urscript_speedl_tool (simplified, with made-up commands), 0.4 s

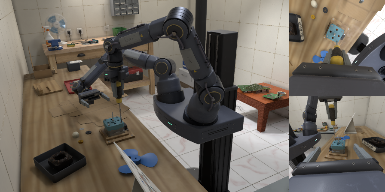R -273 509 1183, 62 7 -78, -78 0 -63, 110. L -142 412 1045, -1 100 0, 66 0 75, 29. Base. Camera 640, -2 38 92, 100 5 0

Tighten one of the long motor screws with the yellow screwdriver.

right: speedl(in_tool([0.000, 0.000, 0.000, 0.00, 0.00, 0.00]), a=5)
right: rq_move(0)
left: speedl(in_tool([0.000, 0.004, 0.000, 0.01, 0.02, 2.25]), a=5)
left: rq_move(255)
set_base([0.000, 0.000, 0.000])
